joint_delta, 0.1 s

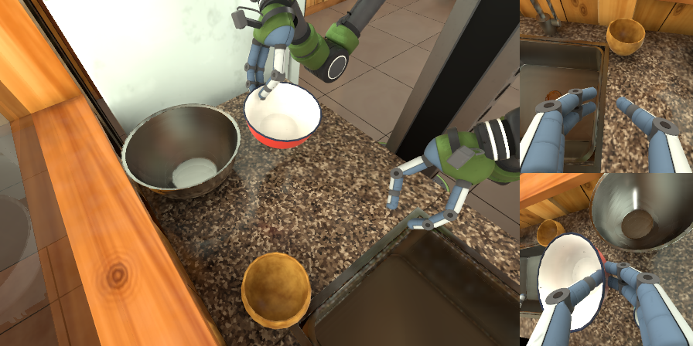R joints 2 41 108 56 -104 119, 673 -117 1043, 47 22 -85, 0 -97 -25, 0, tips 0 -9 144, 12 5 146, -12 5 146. L joints 10 21 125 49 -105 95, 618 220 963, 67 0 -74, 0 -100 0, 28, tips 0 23 145, 12 -22 146, -12 -22 146. Torso joints 457. Camera 936 261 1374, -33 -51 -80, -81 59 -4

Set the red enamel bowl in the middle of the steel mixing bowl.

R524578376479502436500t500522488i500481490m500481490 L500500500500500500501t500500500i500500500m500500500
